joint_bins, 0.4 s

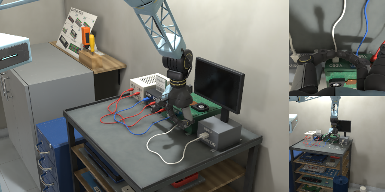R joints -25 70 35 87 -54 33 -69, 543 578 44, 0 13 -99, -90 43 6, 0, tips 0 -14 158, 30 126 156, 0 7 160, -30 128 153. Torso joints 679. Base. Camera 1009 -477 676, -46 79 -41, 86 51 0

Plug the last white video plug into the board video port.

129 127 128 130 127 127 129 0 128 128 128 128 128 128 128 128 128 128 124 132 128 128 128 128
